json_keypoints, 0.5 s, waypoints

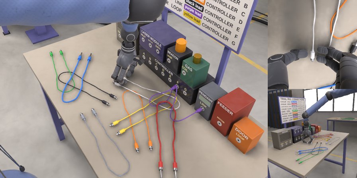R 774 -264 7, -5 8 -100, -99 -14 4, 24, tips 0 -24 159, 15 23 160, -15 23 160. Base. Camera 93 -925 874, 53 47 -70, 66 -75 0
{"arm": {"points": [780.3, -273.0, 126.7, 795.7, -260.8, 6.3, 751.7, -266.8, 8.3], "thumb": [0.0, -24.1, 158.6], "index": [15.2, 22.5, 160.1], "middle": [-15.2, 22.9, 159.9]}, "base": [0.0, 0.0, 0.000]}

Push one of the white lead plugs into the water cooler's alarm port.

{"arm": {"points": [779.6, -273.6, 125.5, 795.2, -261.3, 5.1, 751.0, -267.4, 7.0], "thumb": [0.0, -24.7, 158.6], "index": [15.2, 22.5, 160.2], "middle": [-15.2, 23.2, 159.8]}}
